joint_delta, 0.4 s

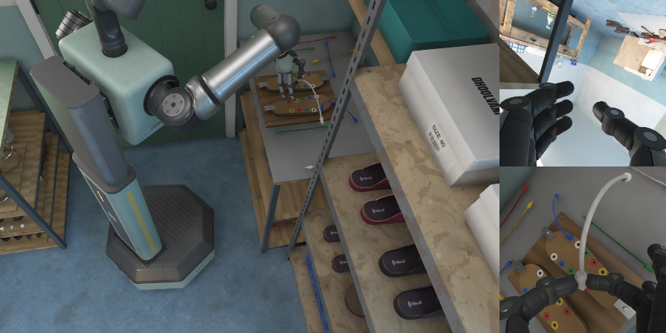R joints 118 18 -132 95 -77 -1 -26, 616 -269 984, 28 -46 -85, -96 -15 -23, 6, tips 0 -14 129, 23 78 145, 0 10 132, -23 77 145. L joints 36 27 -138 67 -68 43 -126, -81 305 652, -99 -9 -6, 11 -95 -30, 22, tips 0 21 145, 23 -19 147, 0 -19 147, -23 -19 147. Torso joints 727. Base. Camera -367 -827 2089, 43 33 -84, 66 -75 4

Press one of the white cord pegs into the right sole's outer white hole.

R500499500500499500500494t500513491i500499500m500479485r500500500 L500500500500500500501500t500501500i500500500m500500500r500500500 B493501485
